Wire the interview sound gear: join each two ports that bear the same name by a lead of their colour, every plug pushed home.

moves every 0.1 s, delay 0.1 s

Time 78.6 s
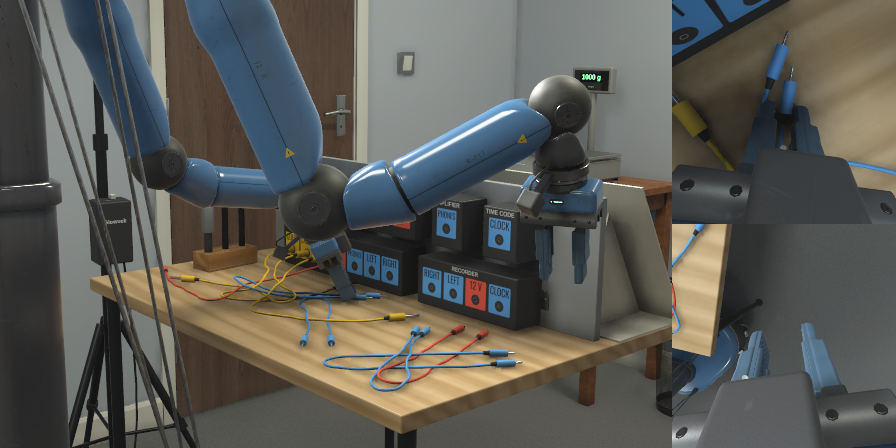C511 R570574549512597523589500455034e489548542 L503623702542591500500500400018e419548653

L507500500
L503500500500500500482
L500501500
hold
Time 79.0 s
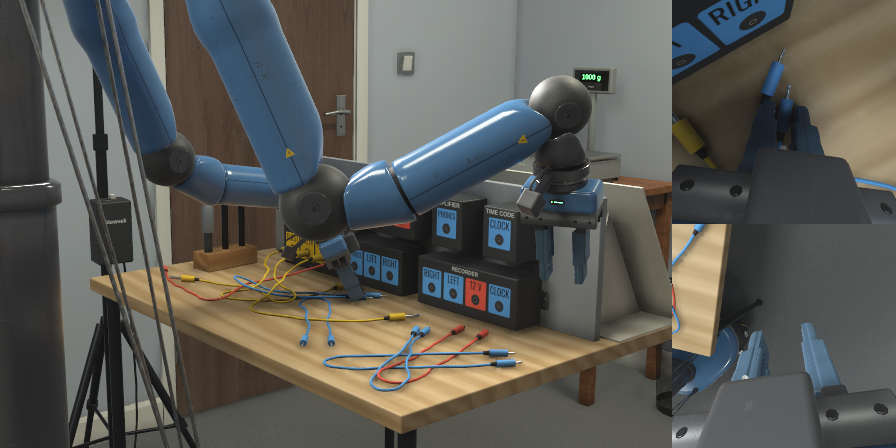C511 R570574549512597523589500455034e489548542 L507623702542591500500500400018e422547654

hold
hold
hold
L499488499
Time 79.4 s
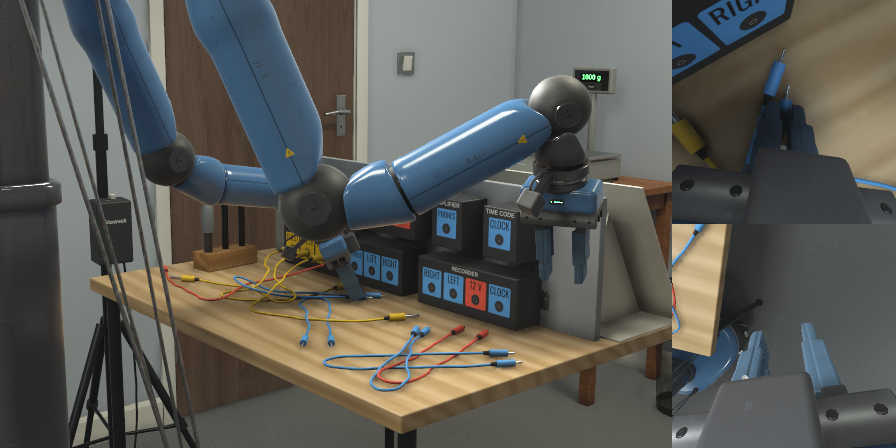C511 R570574549512597523589500455034e489548542 L507623702542591500500500400010e422547654

L500476499
L505469496500497500500
L509468490500492499500
L514477485500488499500
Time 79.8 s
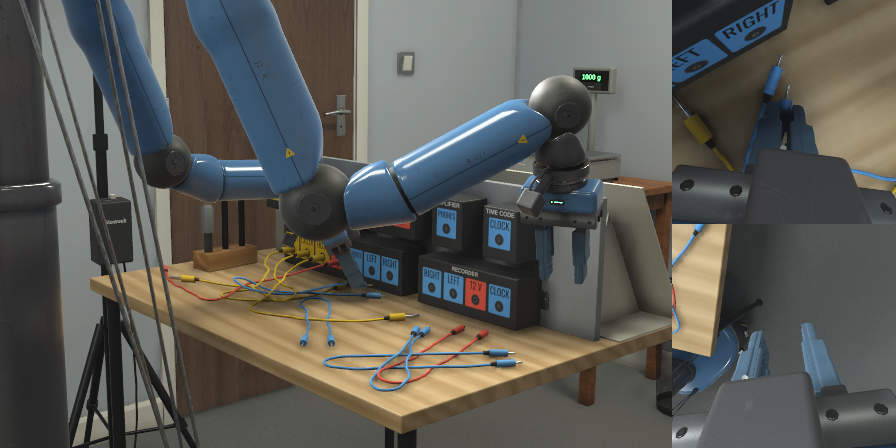C511 R570574550512597523589500455034e489548542 L507614701542591500502500400010e420548652

L518489481500485499500
L520495480500484499500
L519498479500484499500
L519499479500483499500
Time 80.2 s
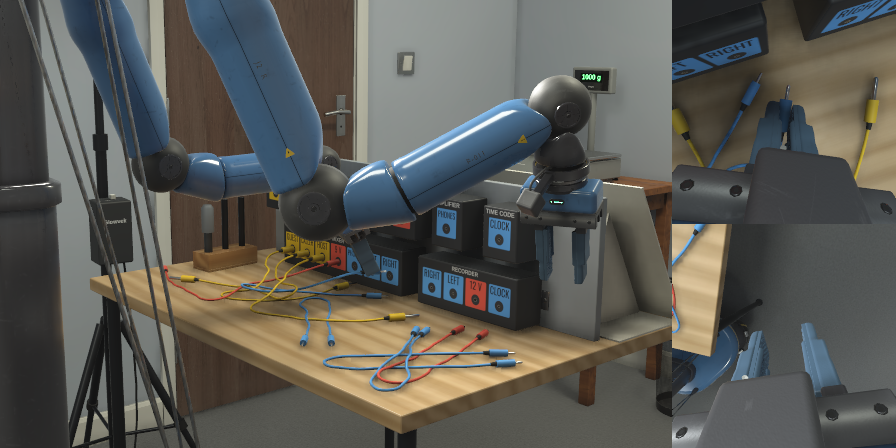C511 R570574549512597523589500455034e489548542 L514608694542590510523500403010e421549648

L518500479500483499500
L518502479500484499500
L518504480500484499500
L520509483500484499500
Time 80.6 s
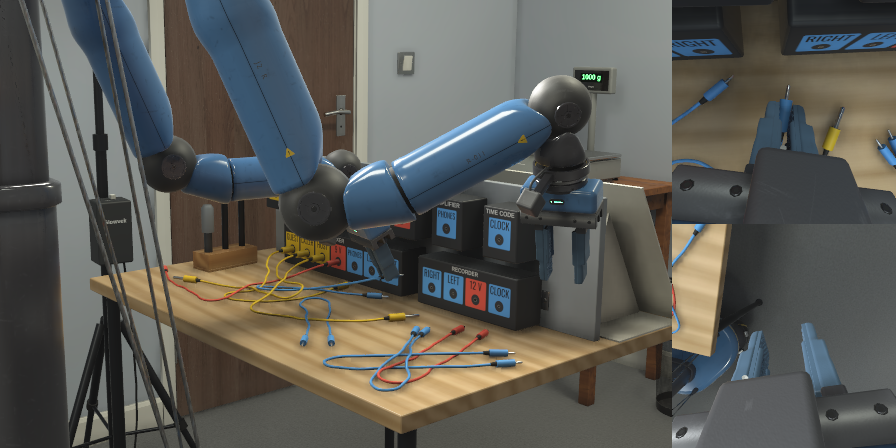C511 R570574549512597523589500455034e489548542 L522608684540590520546500411010e425548644

L522513488500486499500
L519512498500492500500
L515507505500497500500
L508503506
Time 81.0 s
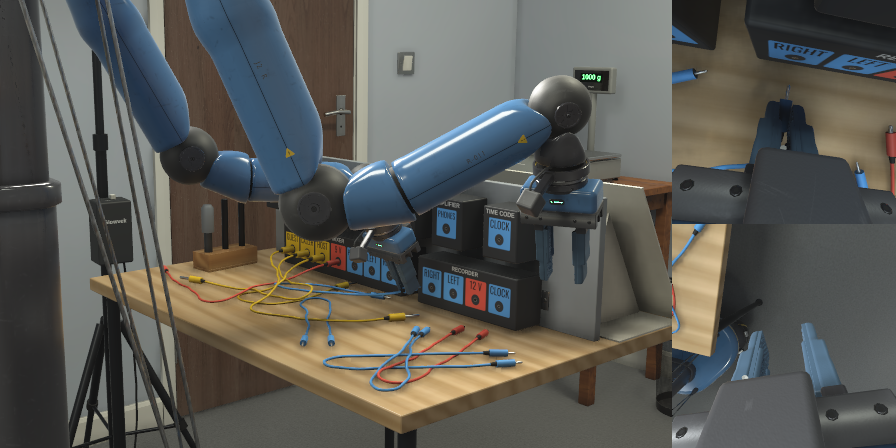C511 R570574549512597523589500455034e489548542 L531613680535589528562500422010e435544643

hold
L500499500
hold
hold
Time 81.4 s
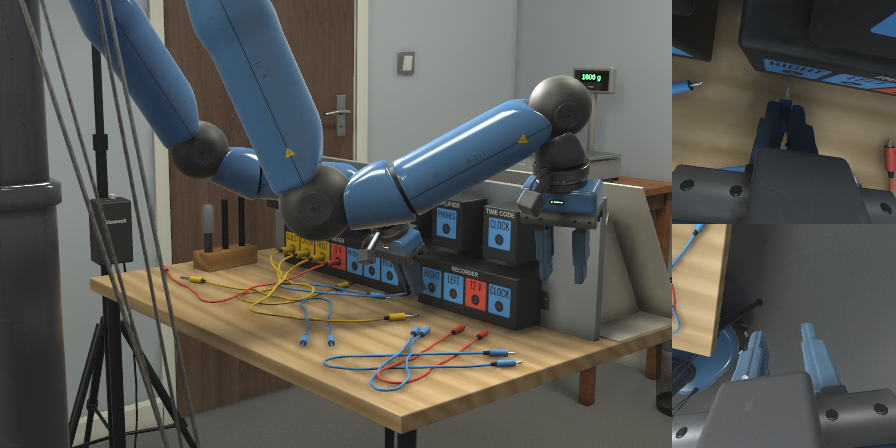C511 R570574550512597523589500455034e489548542 L533614681535589528563500422010e438543644

L504500502501499499500
L508501505502499498500
L509500506
L507499506
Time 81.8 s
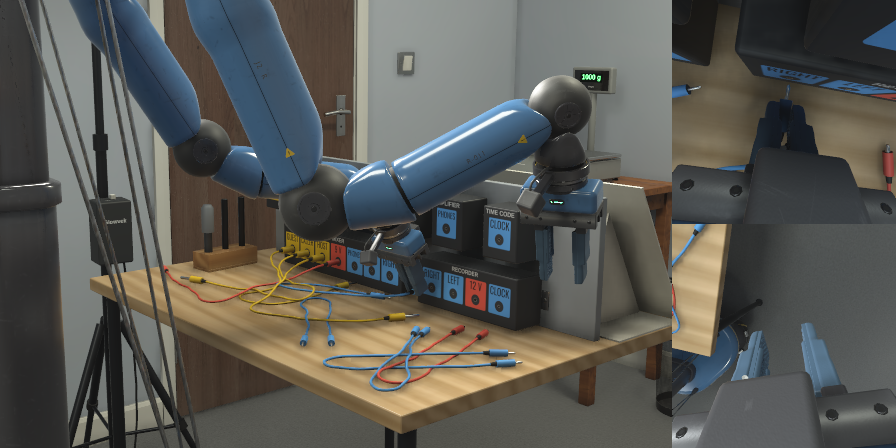C511 R570574549512597523589500455034e489548542 L535614682536588530563500423010e439542645

L506499506
L507499505
L508499506501500499500
L509498507
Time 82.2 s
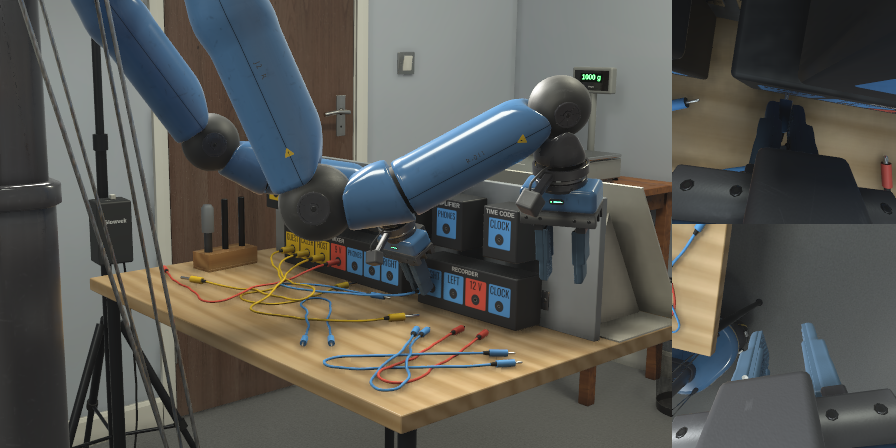C511 R570574549512597523589500455034e489548542 L538614684536588530563500423010e443539646

L511498508
L512498509501500498500
L510498508502500497500
L509498507502500496500
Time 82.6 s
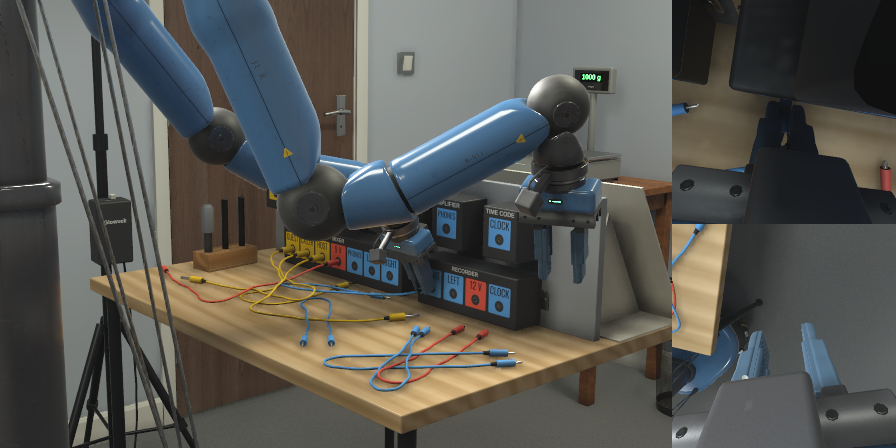C511 R569574549512597523589500455034e489548541 L539614685535589530563501423010e445537647

L505498504501500497500
L501499500501500498500
L500499499
hold
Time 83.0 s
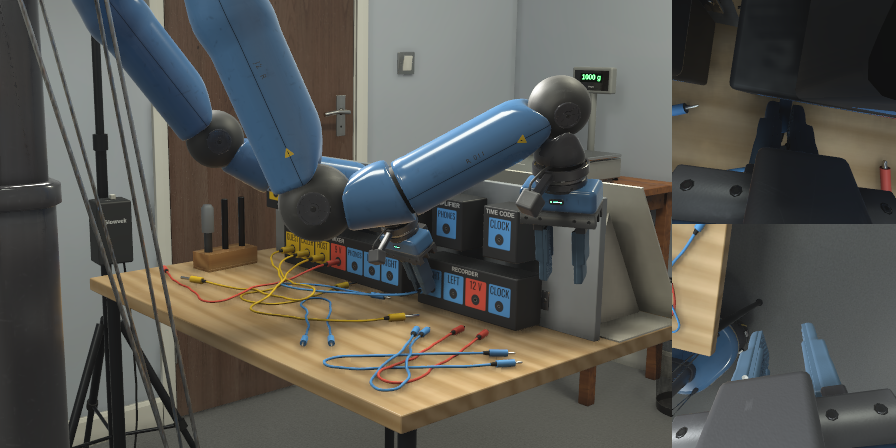C511 R570574550512597523589500455034e489548542 L539614685536588530563500423010e444539647

L500499500500500499500
hold
hold
L500499500500500500513
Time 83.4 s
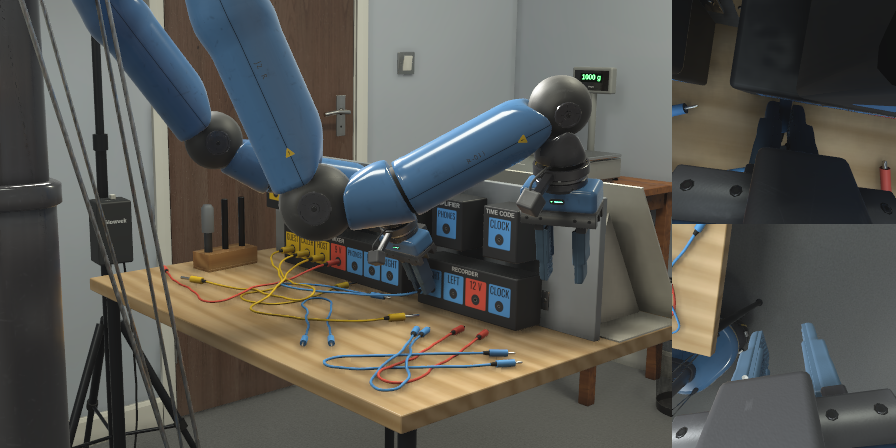C511 R570574549512597523589500455034e489548542 L539614685537588530563500423010e443539647

hold
hold
L500499499
hold
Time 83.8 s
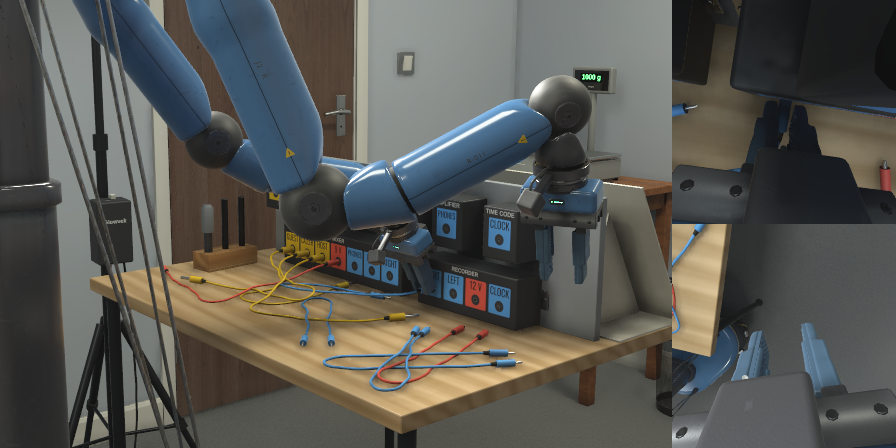C511 R570574549512597523589500455034e489548542 L539614685537588530563500422022e443539647

hold
L499498500
L496490497
L491481494501501500504
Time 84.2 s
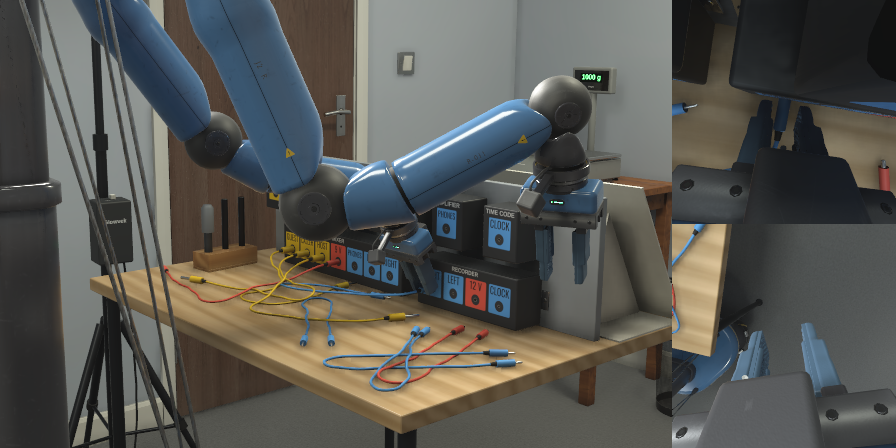C511 R570574549512597523589500455034e489548542 L539614685537588530563500423023e443539646

L485481498501504499500
L482486504501509499500
L481495512501513498500
L481501517501515498500
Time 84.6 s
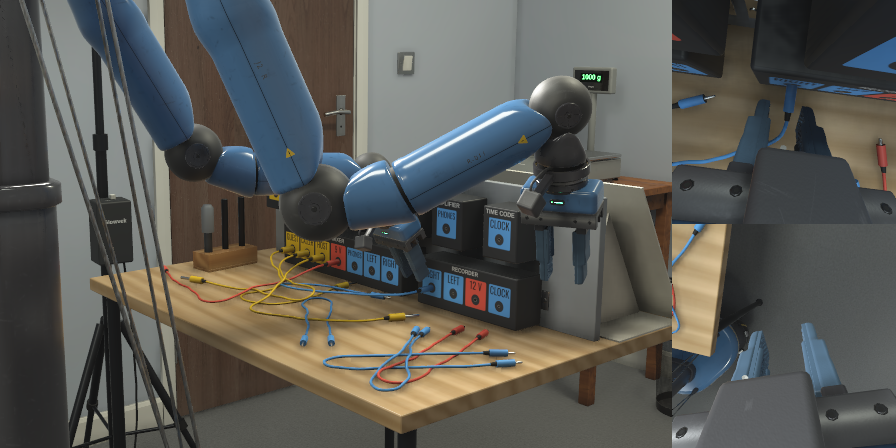C511 R570574549512597523589500455034e489548542 L533606684540587528558500418027e434544644

L481505519501516498500
L481505519501517497500
L481504519501517497500
L480504518501516497500
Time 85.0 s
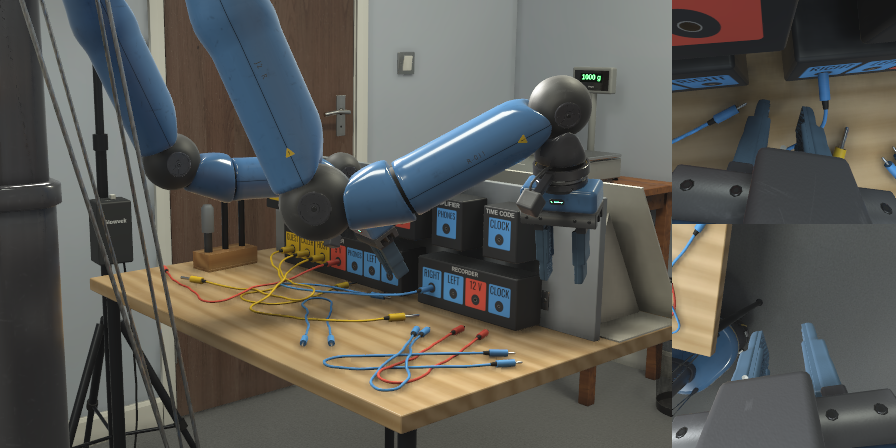C511 R570574550512597523589500455034e489548542 L525608692549585519536500407027e424548647

L480504518501516497500
L480504518501517498500
L481504518501517498500
L482504517500516497500
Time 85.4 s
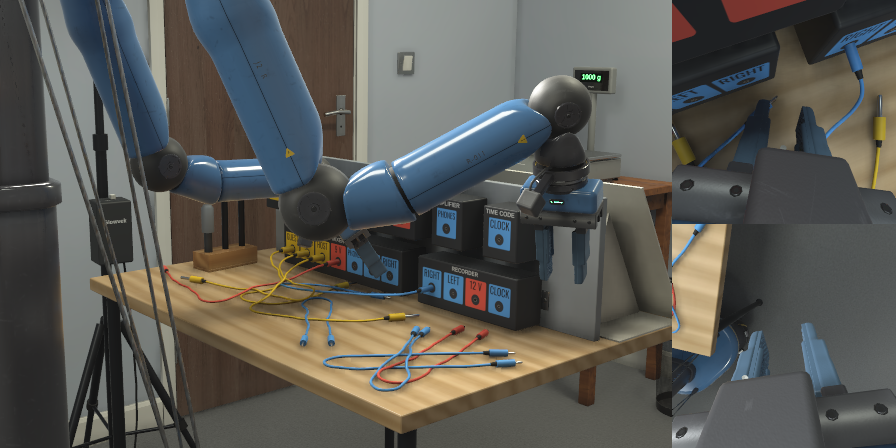C511 R570574549512597523589500455034e489548542 L516609700556583506512500401027e419549650

L485503514500512498500
L489502510500508499500
L494501504500505500500
L498500501
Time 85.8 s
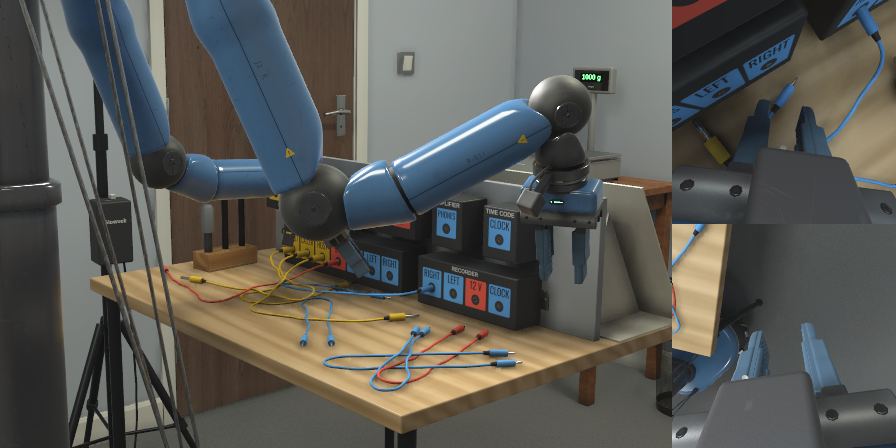C511 R570574550512597523589500455034e489548542 L509611706558581496493499400027e418548655

hold
L500500500
L501501500500500500503
L508507500
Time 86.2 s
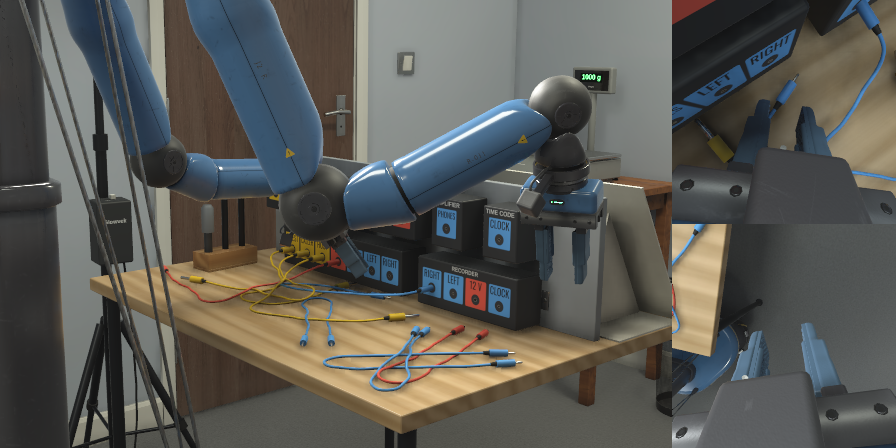C511 R570574549512597523589500455034e489548542 L509611707558581495492500400027e418548655

L516515499501500499500
L517519499
L515519499
L510516499
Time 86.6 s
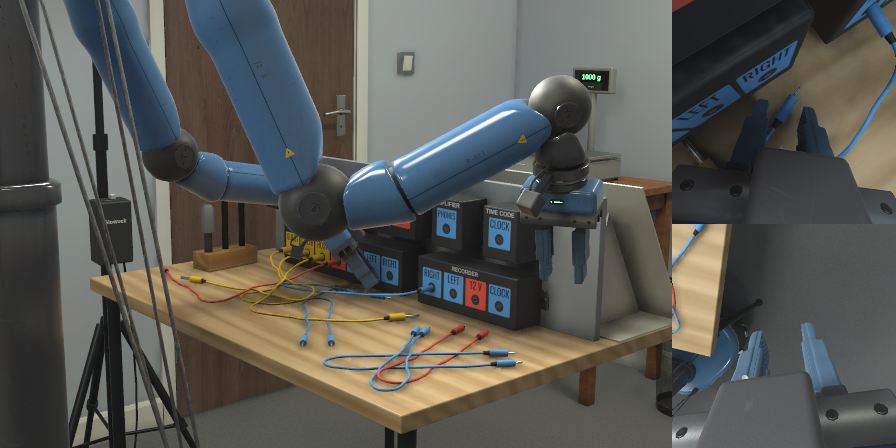C511 R570574549512597523589500455034e489548542 L515618706559581495491500400030e423546658

L504513500
L500507500
hold
hold
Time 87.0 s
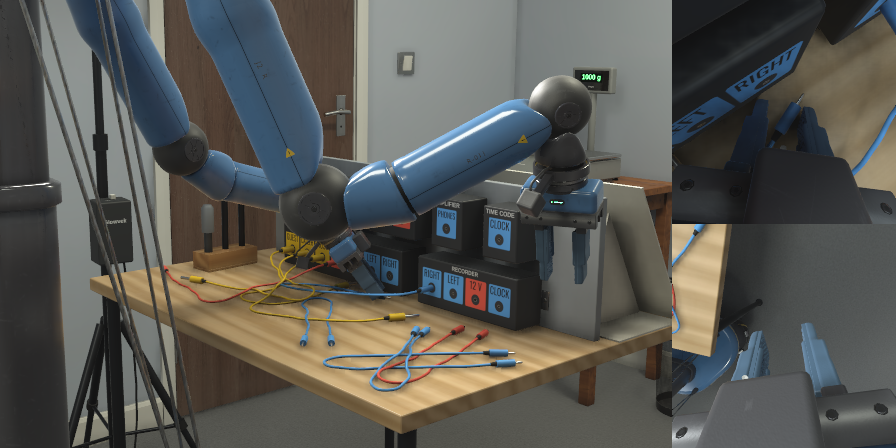C511 R570574549512597523589500455034e489548542 L517622706559581495492500400030e427543661

L500501500500500500470
hold
hold
hold
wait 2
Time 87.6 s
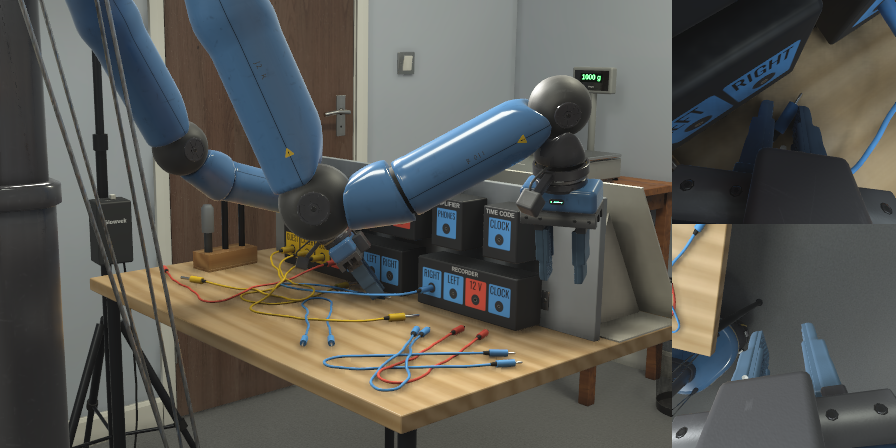C511 R570574549512597523589500455034e489548542 L517622706559581495491500400014e427543661

hold
hold
hold
L491493501
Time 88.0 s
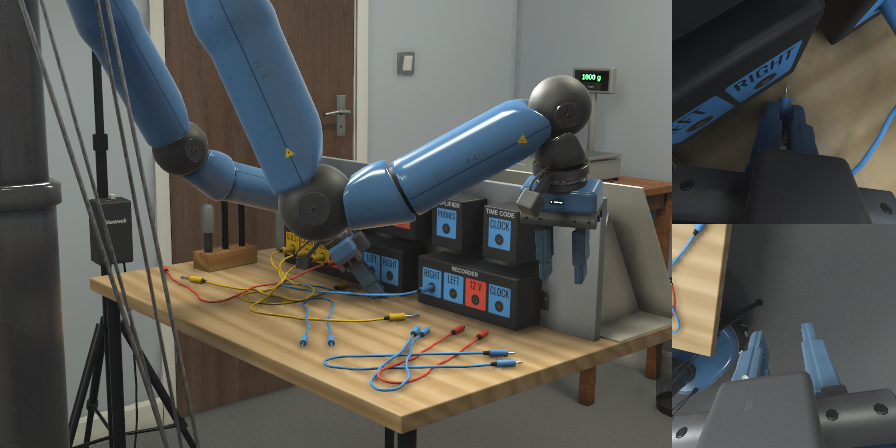C511 R570574549512597523589500455034e489548542 L517622706559581495491500400010e427543661

L483483501
L486473500500497500500
L494469498500493500500
L498479496500488500500
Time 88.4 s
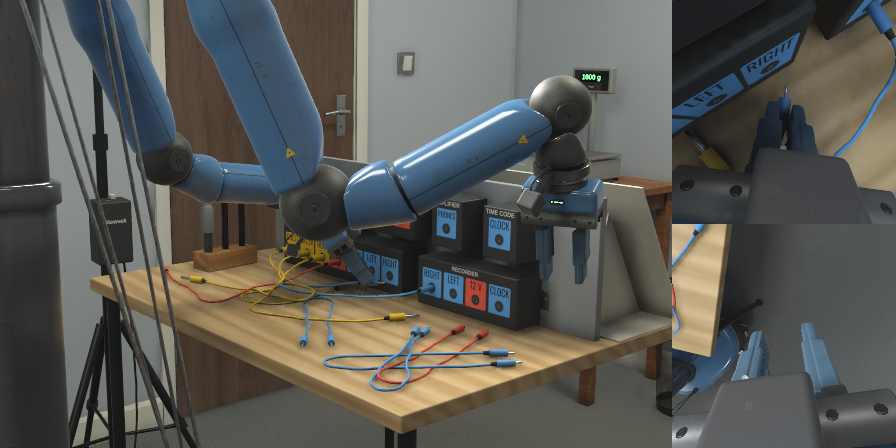C511 R570574550512597523589500455034e489548542 L512614707559581497495501400010e421547656

L499493495500484499500
L500500495500482499500
L499501495500482499500
L498501495500482499500
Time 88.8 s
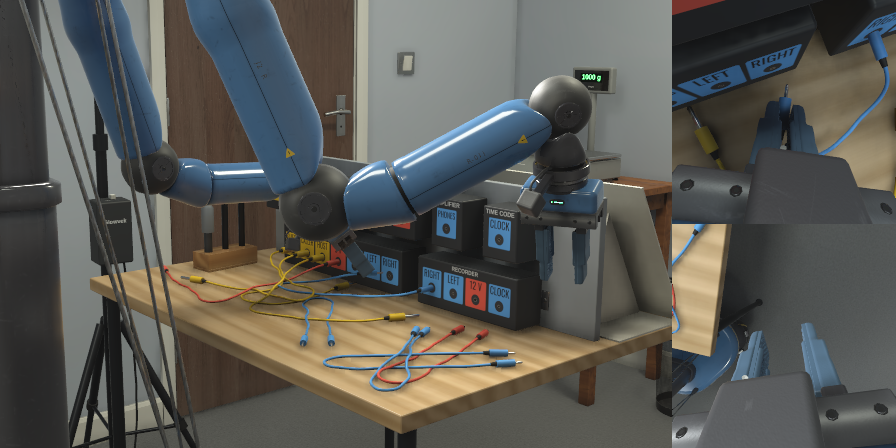C511 R570574549512597523589500455034e489548542 L512610704558580512519500402010e416550649

L497501494500481499500
L498501494500481499500
L499501495500482499500
L500502497500483500500
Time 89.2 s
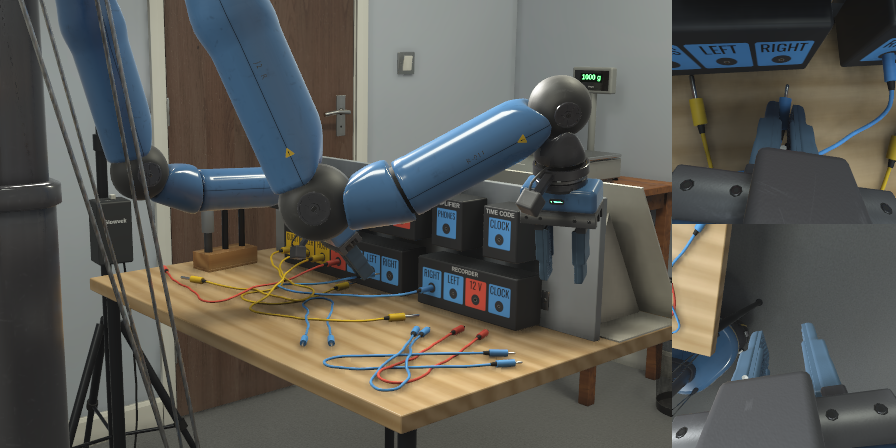C511 R570574549512597523589500455034e489548542 L511611702554579528546500411010e412552644

L502503499500484500500
L508504505500489499500
L513506510500494500500
L509504507
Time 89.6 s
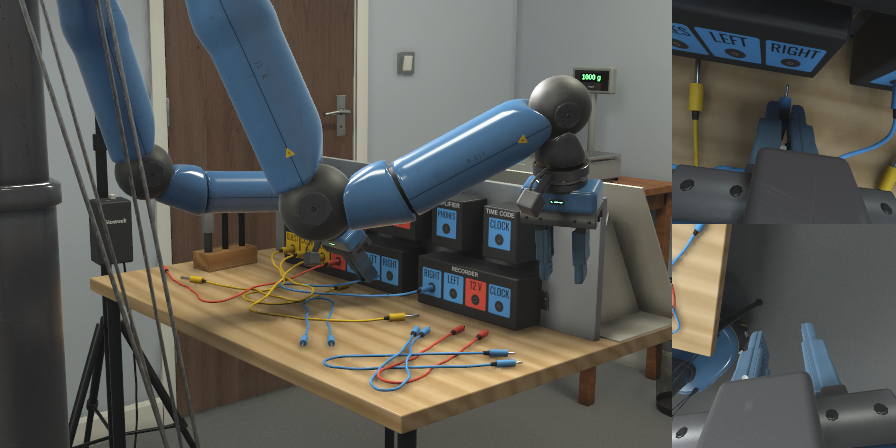C511 R570574549512597523589500455034e489548542 L513613703548579538562500422010e414551643

L503501502500500500500
hold
hold
hold
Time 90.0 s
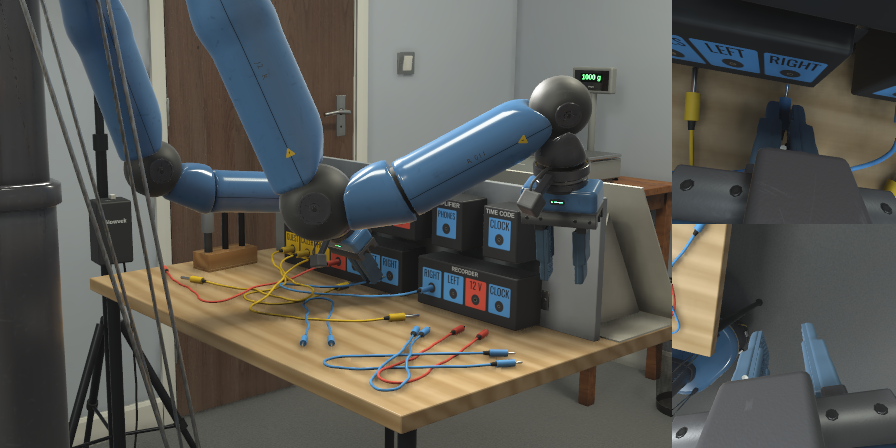C511 R570574550512597523589500455034e489548542 L515613704547579539563500422010e418550645

hold
L504499503499500501500
L508499506498500502500
L508499507
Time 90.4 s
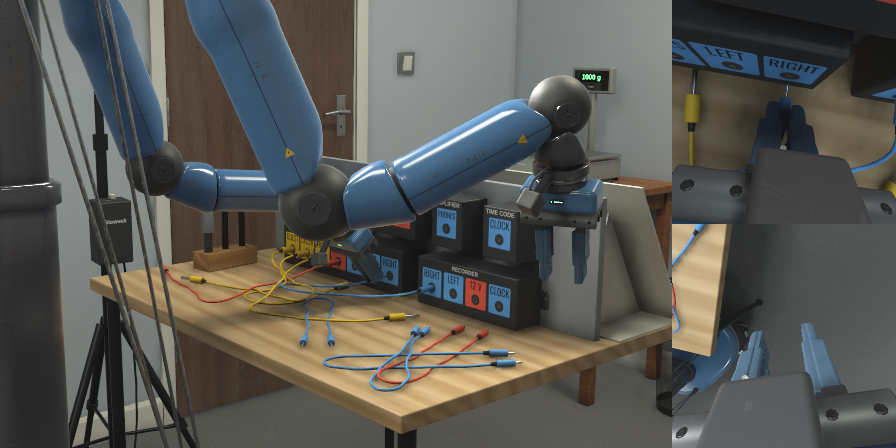C511 R570574549512597523589500455034e489548542 L516613705547580538563500422010e418550645

L507500506
L506500505
L506499505
L507499505
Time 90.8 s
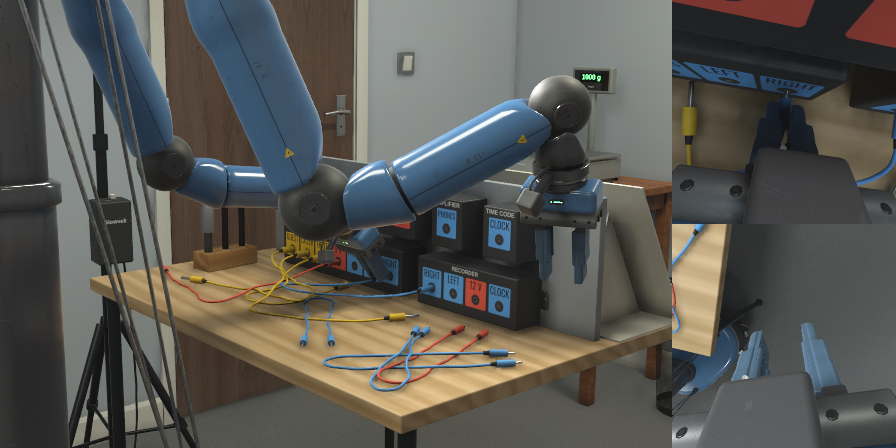C511 R570574549512597523589500455034e489548542 L518613707546581537563500422010e423548648

L507499506
L509499507501500498500
L510499509
L511498509
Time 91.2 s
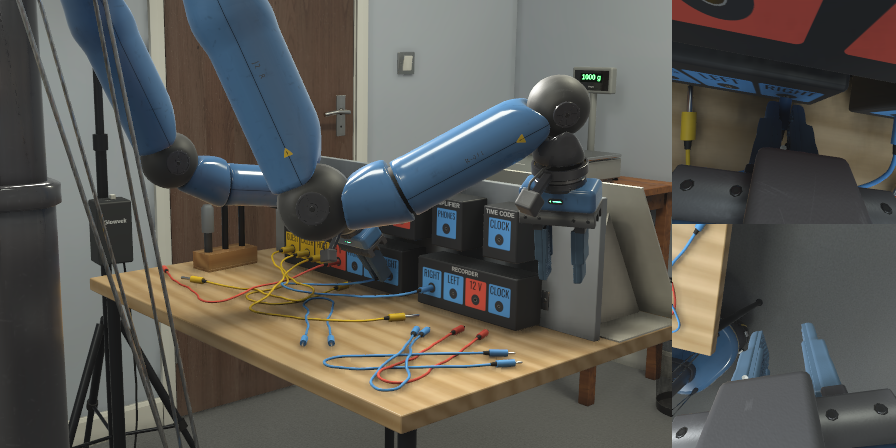C511 R569574549512597523589500455034e489548542 L519613708546581537563500422010e424548649

L511497509
L511497509503499497500
hold
L505498505502500497500
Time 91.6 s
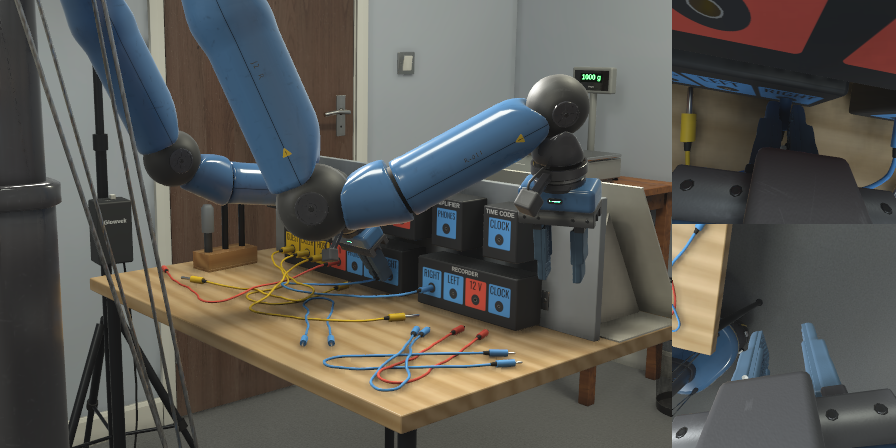C511 R569574549512597523589500455034e489548541 L519613708545582537563500423010e426547650

L501499501501500498500
L500500500
L500500500
hold
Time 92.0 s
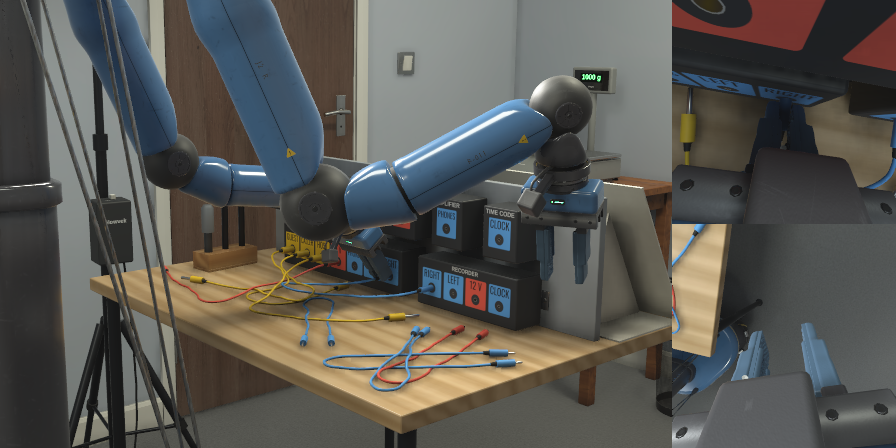C511 R570574550512597523589500455034e489548542 L519613708546581537563500422010e424548649

hold
L500500500500500500513
hold
hold
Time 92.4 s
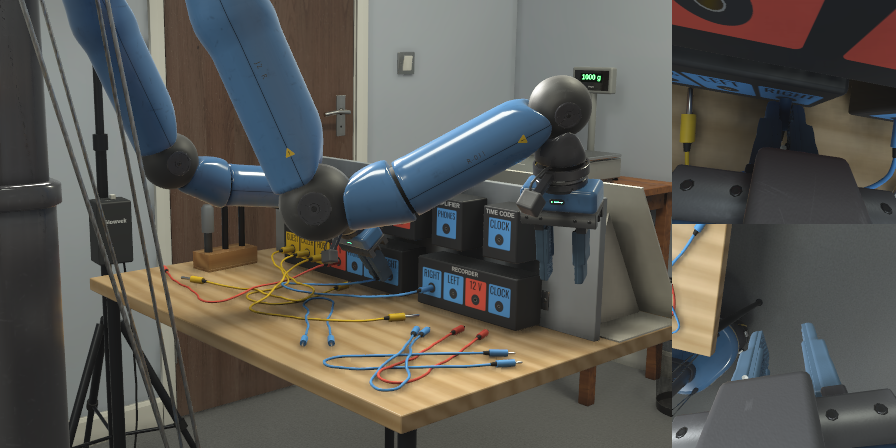C511 R570574549512597523589500455034e489548542 L519613708546581537563500422010e424548649

hold
L499497499
L494488495
L487481492499500501507
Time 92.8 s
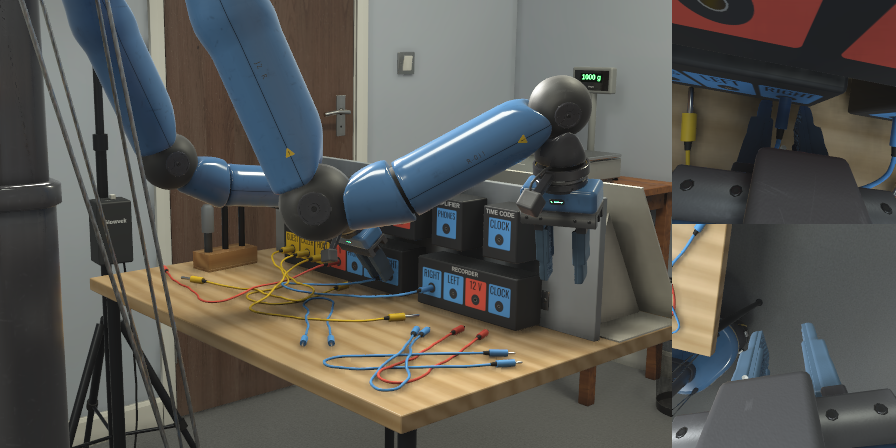C511 R570574549512597523589500455034e489548542 L519612708546581537563500422023e424548649

L476485500497498504500
L468493512494495507500
L463502522491493510500
L463507527489493511500
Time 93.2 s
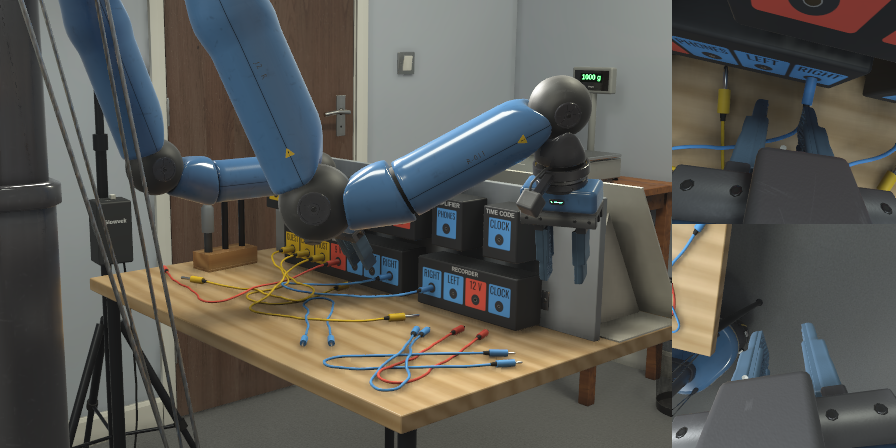C511 R570574549512597523589500455034e489548542 L507607710538586534567500426030e418550647

L469507524490494510500
L477505516493496507500
L488502508497498504500
hold
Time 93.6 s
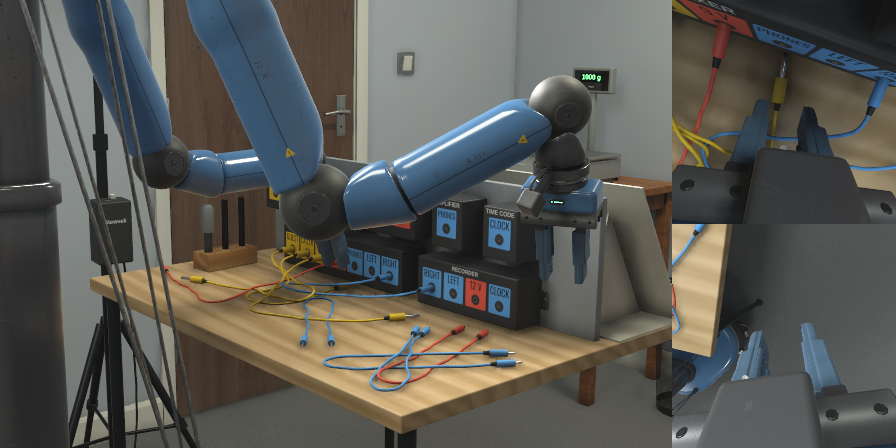C511 R570574550512597523589500455034e489548542 L496610719524594525572499431030e420548653

hold
hold
L503509504
L506519507
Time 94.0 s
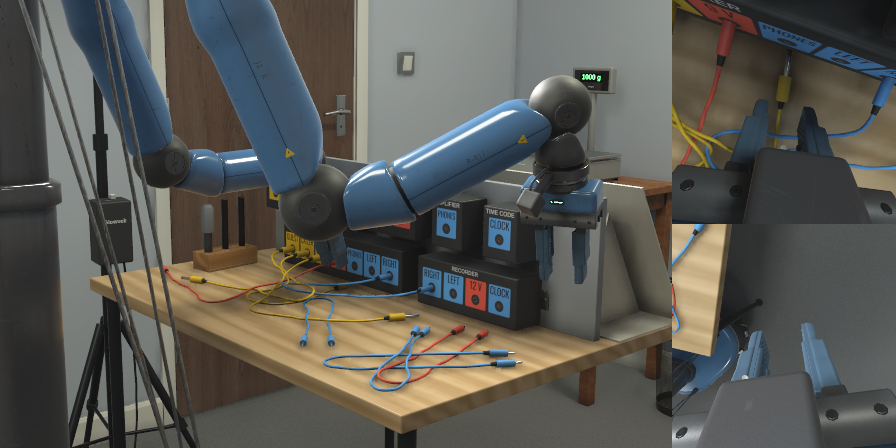C511 R570574549512597523589500455034e489548542 L495610719524594525572500431030e420548653

L507523508
L507524508
L504520505
L501513501
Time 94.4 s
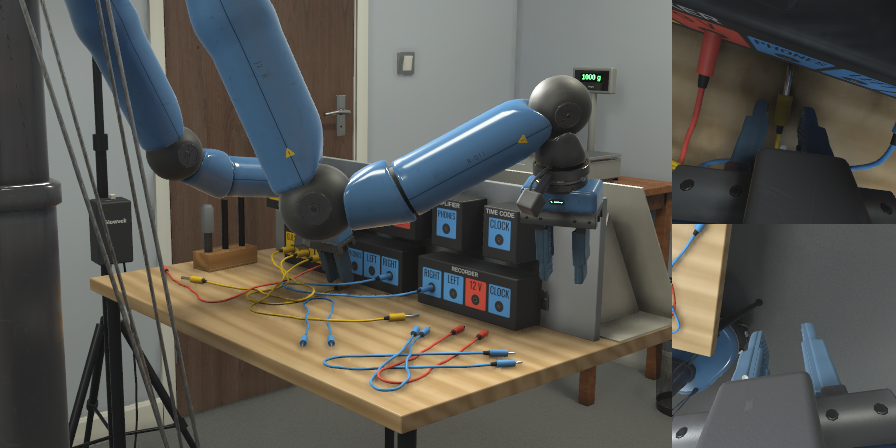C511 R570574550512597523589500455034e489548542 L498621722523594525572500431030e425545658

L500506500
L500501500
hold
L500501500500499500469
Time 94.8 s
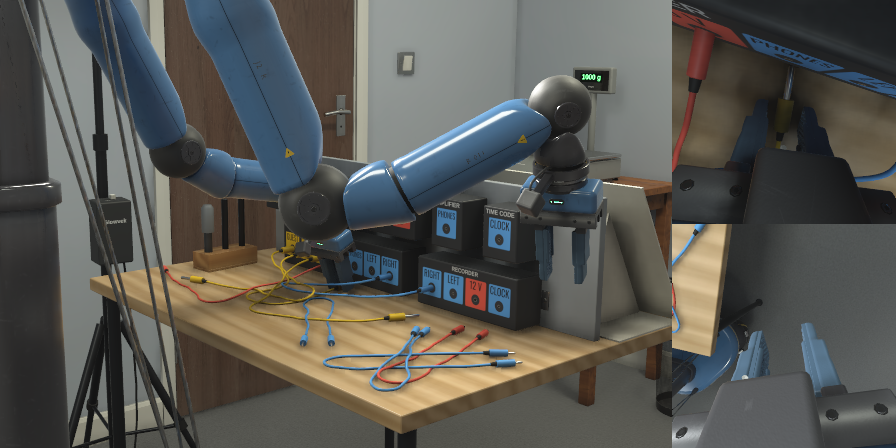C511 R570574549512597523589500455034e489548542 L499623722524594525572500431030e426544659

hold
L500501500500500500500
hold
hold
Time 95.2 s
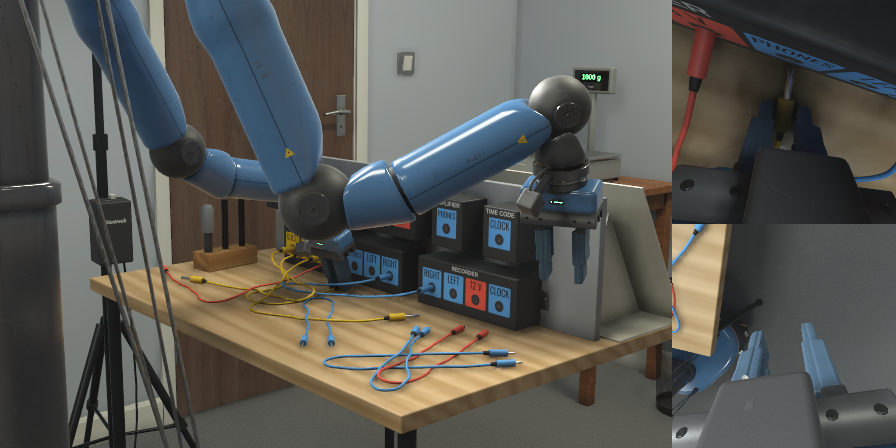C511 R570574549512597523589500455034e489548542 L499623722524594525573500432016e426544659

hold
hold
hold
L495492496
L491482492
